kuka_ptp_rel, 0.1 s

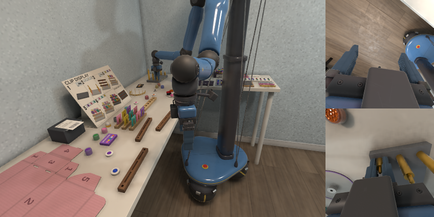R joints 37 10 83 0 -93 -102, 414 -470 44, 0 0 -100, 90 -43 0, 15. L joints 64 27 77 0 -104 -64, 307 677 146, 0 0 -100, 0 -100 0, 94. Torso joints 773. Base. Camera 373 1142 473, 1 -90 -43, -100 3 -7

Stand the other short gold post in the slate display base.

R: GRIP(26.6)
